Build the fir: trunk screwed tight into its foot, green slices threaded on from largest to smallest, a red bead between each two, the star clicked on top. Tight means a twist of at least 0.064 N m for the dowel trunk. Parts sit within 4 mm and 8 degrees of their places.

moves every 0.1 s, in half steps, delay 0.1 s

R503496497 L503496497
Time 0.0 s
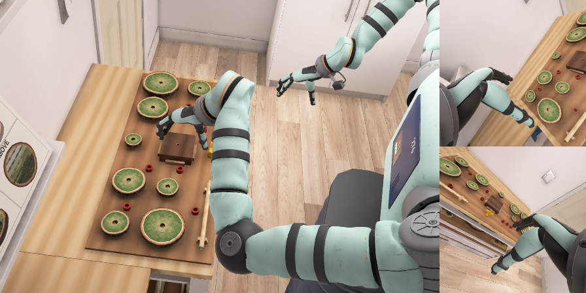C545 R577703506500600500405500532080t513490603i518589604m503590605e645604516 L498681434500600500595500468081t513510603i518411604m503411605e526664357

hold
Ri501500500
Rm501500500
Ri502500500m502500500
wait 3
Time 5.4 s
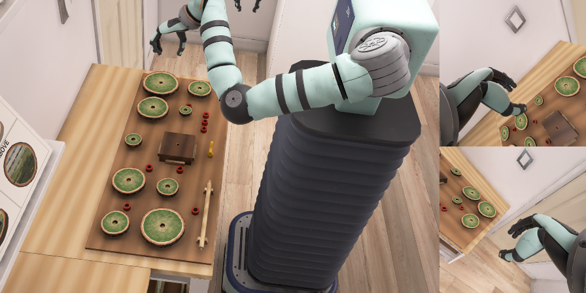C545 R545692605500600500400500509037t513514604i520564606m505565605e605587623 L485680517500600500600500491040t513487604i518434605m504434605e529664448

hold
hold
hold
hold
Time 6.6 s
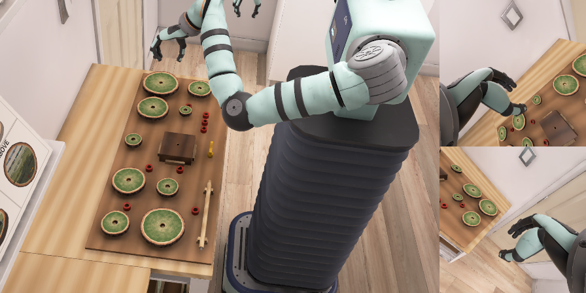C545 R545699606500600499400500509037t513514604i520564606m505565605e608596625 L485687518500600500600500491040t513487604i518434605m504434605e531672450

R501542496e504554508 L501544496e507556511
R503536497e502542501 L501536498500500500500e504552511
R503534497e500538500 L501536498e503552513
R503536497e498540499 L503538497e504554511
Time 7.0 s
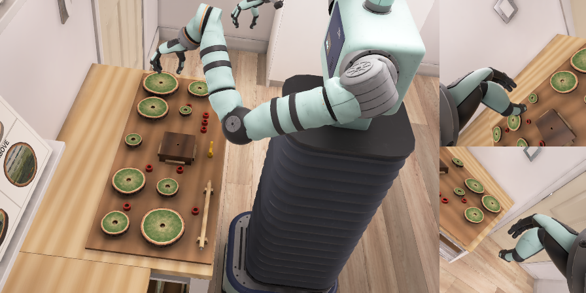C545 R545708606500600500400500509037t513514604i520564606m505565605e609607627 L485696518501600500600499491040t513487604i518434605m504434605e532685452

R501538498e497540500 L503538497e504554511
R501536498e497538497 L501536498e503554513
R501534498e497536497 L501536498e503554515
R501536498e496538499 L503538497500500500500e506556515
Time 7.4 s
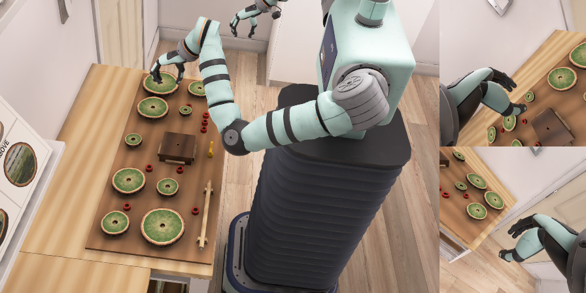C545 R545718606500600500400500509037t513514604i520564606m505565605e608616627 L485706517501600500600499491040t513487604i518434605m504434605e533697455

R503538497e496538499 L503536497e507556516
R504536498e485528493 L503536497e508556519
R501536498501500498500e474520487 L503536500e508556522
R500544497500500497500e471528492 L501538498e511560524
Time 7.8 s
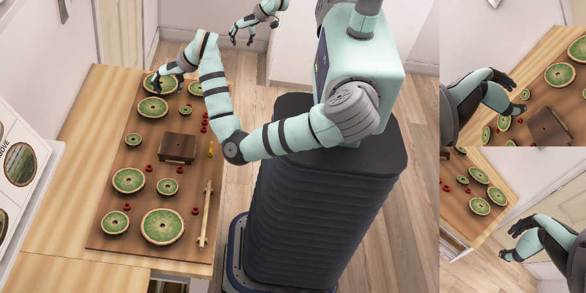C545 R545727606500600500400500509037t513514604i520564606m505565605e607624626 L485715517501600500600499491040t513487604i518434605m504434605e535710458

R500550497498500496500e474538497 L501538498e514562527
R498548499499500494500e479542501 L503536497e518562532
R500544500e482540501 L504532498e523560539
R501536498500500497500e484530495 L504524498e523554544
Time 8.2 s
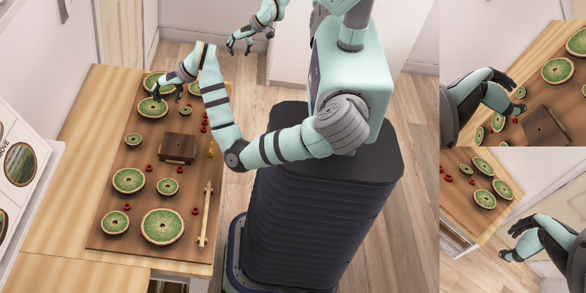C545 R544739606504600499401504509037t513514604i520564606m505565605e601631625 L485724517501600500600499491040t513487604i518434605m504434605e538724464

R503522497500500497500e489520491 L504514498e525540546
Re495510496 L503502497e522520536
R503500497 Le513504516
hold
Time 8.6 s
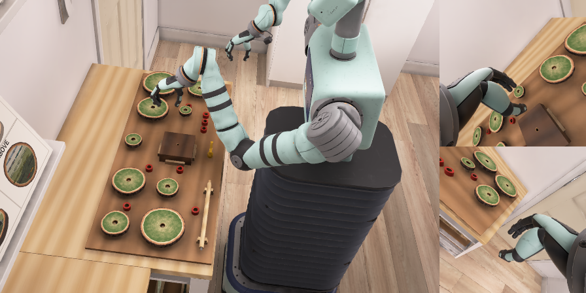C545 R544743606505600499401505509037t513514604i520564606m505565605e599635623 L485727517501600500600499491040t513487604i518434605m504434605e544733474

L504500498499500502500
L501500498
R501498498
L498502493
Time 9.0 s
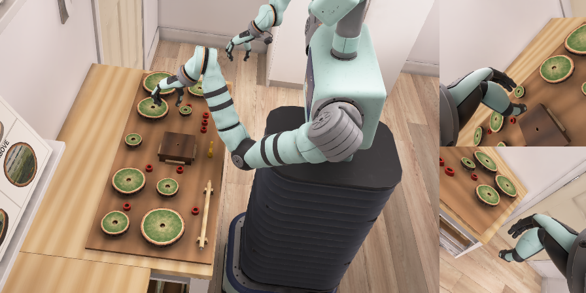C545 R544743606505600499401505509037t513514604i520564606m505565605e599636623 L485727517500600499600500491040t513487604i518434605m504434605e544733474

L494508479502498501500
L487516462503496503500e490514458
L483524445504496501500e483516435
L479530427504496501500e484518415
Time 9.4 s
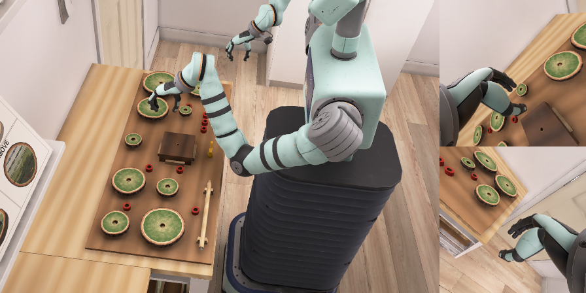C545 R544743606505600499401505509037t513514604i520564606m505565605e599635623 L483730512499600501600501493040t513487604i518434605m504434605e543734469

L479536411503496503500e487518395
L486538399e492514376
L498540391e501506362
L510540385500502497500e511494352
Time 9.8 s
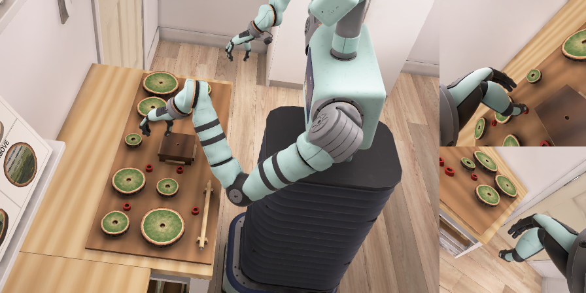C545 R544743606505600499401505509037t513514604i520564606m505565605e599636623 L479738492498600503600503495040t513487604i518434605m504434605e541738446

L523536382498502493500e521480347
L539534385495504491500e529464349
L554532389494506488500e540448355
L566528396494506482500e544434366
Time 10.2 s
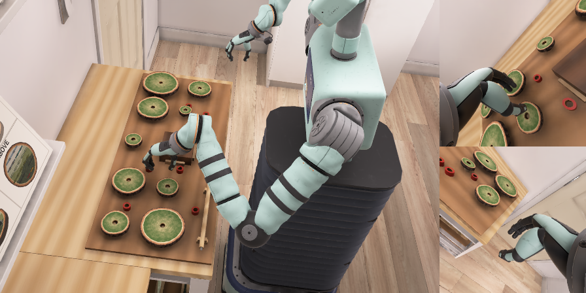C545 R544743605505600499401505509037t513514604i520564606m505565605e599636623 L485747467502600500600498492040t513487604i518434605m504434605e545734413

L573522407492504478500e543422383
L577518418493502477500e543418401
L576514428493502477500e540418419
L572508440493502477500e533422437
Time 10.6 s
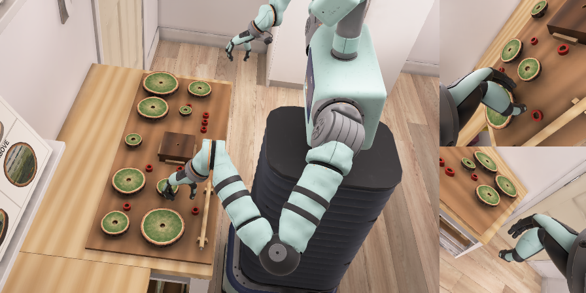C545 R544743605505600499401505509037t513514604i520564606m505565605e599636624 L502752447517598495598483490040t513487604i518434605m504434605e556718386

L565504452494500479500e526430455
L550500463495498483500e519444469
L534498476497498487500e512462482
L519498489498500493500
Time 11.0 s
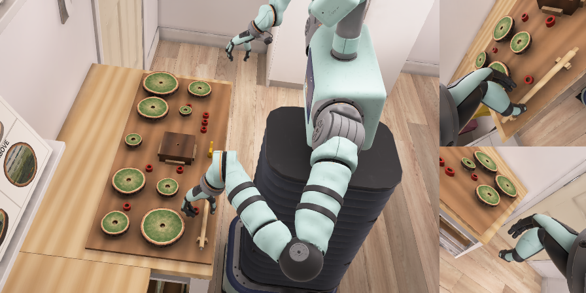C545 R544743605505600499401505509037t513514604i520564606m505565605e599636623 L515753437530595491595470491040t513487604i518434605m504434605e563703375

hold
L501498498
hold
hold
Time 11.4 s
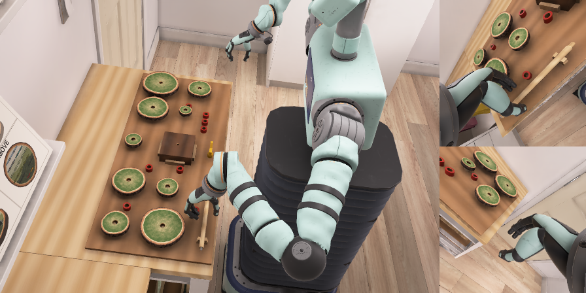C545 R544743605505600499401505509037t513514604i520564606m505565605e599636624 L516753436532594490594467491040t513487604i518434605m504434605e564700374

hold
hold
L502498501
L502498504
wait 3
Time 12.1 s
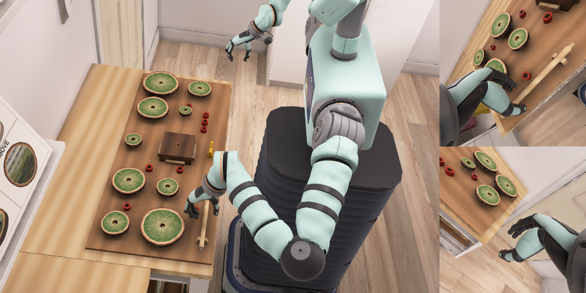C545 R544743605505600499401505509037t513514604i520564606m505565605e599636624 L517753437532594490594467491040t513487604i518434605m504434605e563701375

R501496498500498500500 L501498498
R500496497502494501500
R495496493505486504500
R490494490506476505500e505508507
R486490486509468508500e509512508
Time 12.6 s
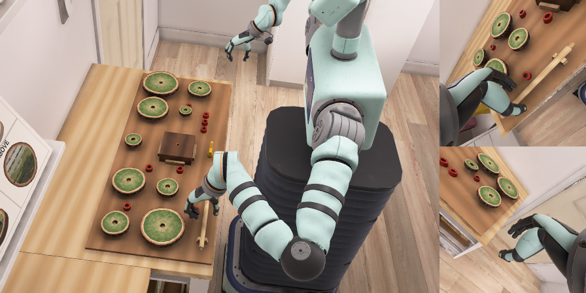C545 R543743605504600501400504504037t513514604i520564606m505565605e599636624 L516753436532594490594468491040t513487604i518434605m504434605e563701374

R481488482512460510500e510514510
R478486477517452514500e510518513
R473482473520444516500e510522513
R470480471524436522500e509524515
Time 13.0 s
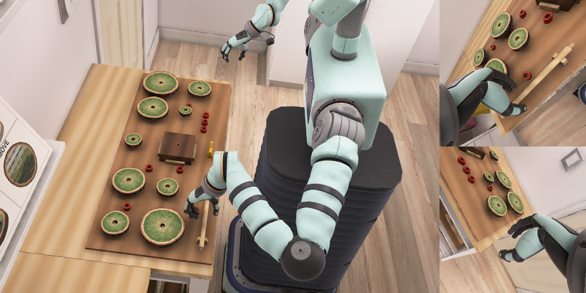C545 R538741601495599511404498474037t513514604i520564606m505565605e601639626 L516753436532594490594468491040t513487604i518434605m504434605e563701374

R464476465529428528500e507528516
R460472460535422533500e505532517
R457468455538418539500e501534518
R453460450543414545500e496534517
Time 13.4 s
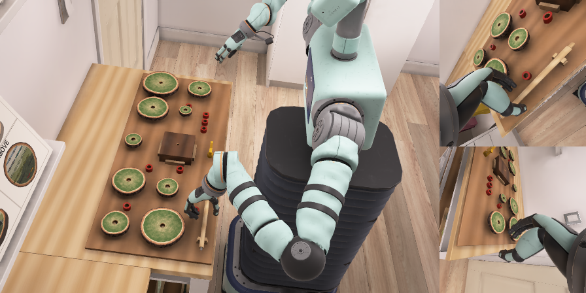C545 R529736594466591523432493427037t513514604i520564606m505565605e602644629 L517753436532594490594467491040t513487604i518434605m504434605e563701374

R453454444547410553500e491536518
R455450435551408561500e485538516
R456444431554408570500
R456438424557408576500
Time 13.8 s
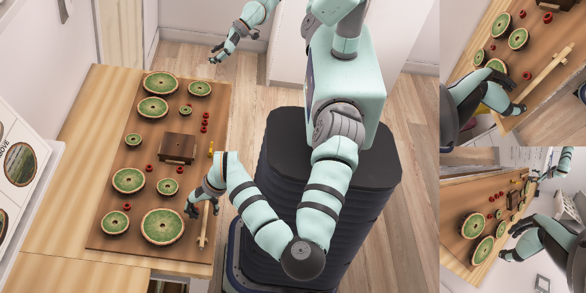C545 R519727583427567515486507401037t513514604i520564606m505565605e601651632 L516753436532594490594468491040t513487604i518434605m504434605e563701374

R460432416557408585500e460540511
R463432409557408592500e446538510
R465430403558408600500e429534502
R466430398558408606500e416530496
